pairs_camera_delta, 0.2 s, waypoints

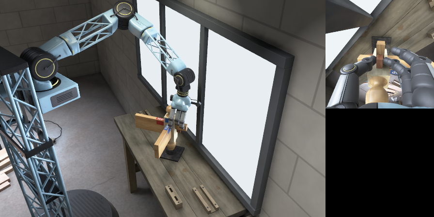R 95 67 1701, -5 80 60, -37 54 -76, 14, tips 0 -19 176, 30 38 178, 0 17 174, -30 58 178. Camera 1221, -2 -84 -54

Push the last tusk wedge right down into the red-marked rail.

position x=+0 y=+2 z=+1 rotation rx=+0.0 ry=+0.0 rz=+0.0 grip=+17 thumb thumb_x=+0 thumb_y=-10 thumb_z=-4 index index_x=+0 index_y=+0 index_z=+0 middle middle_x=+0 middle_y=+7 middle_z=-1 ring ring_x=+0 ring_y=+0 ring_z=+0
